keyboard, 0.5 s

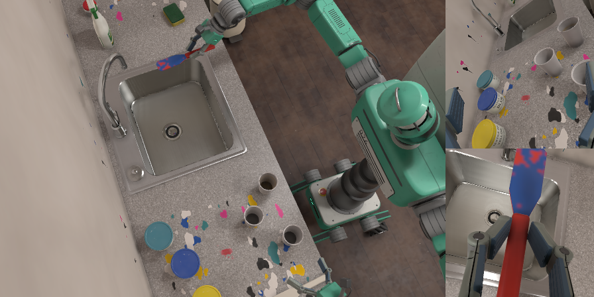R -115 1321 863, -67 68 -31, -42 0 91, 21. L 245 1316 98, -58 28 76, 79 42 44, 116. Base. Camera 2503, 0 94 35, 100 0 0

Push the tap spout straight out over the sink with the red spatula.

R> f1 w1 x21 L> w1 B 33 -112 1.7
